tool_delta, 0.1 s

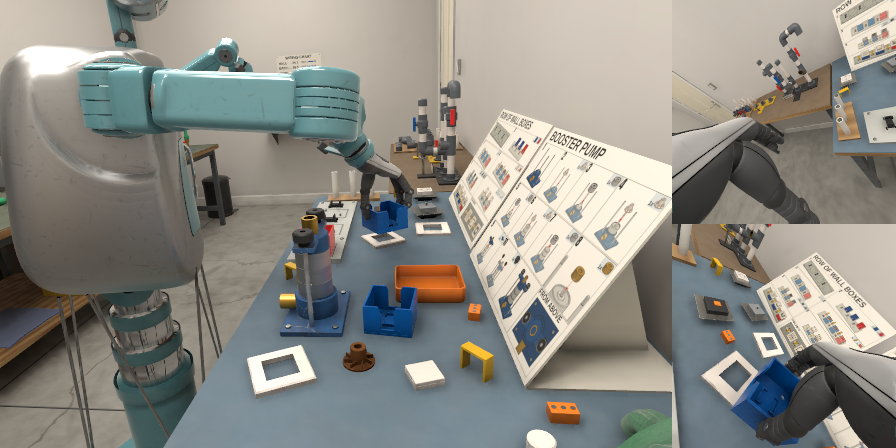R 88 284 932, 0 100 0, 91 0 41, 70, tips 14 4 125, 21 88 126, 4 89 125. L -224 100 1442, 0 100 0, -82 0 -57, 96, tips 15 12 123, 21 -106 124, 4 -106 125. Base. Camera 382, -2 31 95, 100 7 0

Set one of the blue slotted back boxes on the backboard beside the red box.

R500500500500500500485t500521499i500487500m500492499 L500500500500500500500 B516547466
